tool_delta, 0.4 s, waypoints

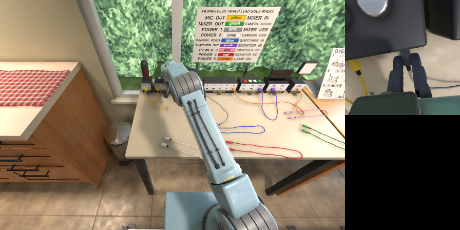R -14 618 756, 0 94 33, 100 0 -1, 13. Base. Head 0 49. Camera 1469, 0 75 66, 100 0 0

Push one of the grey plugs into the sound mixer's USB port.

R511500504499500500487 B500500500 E499500
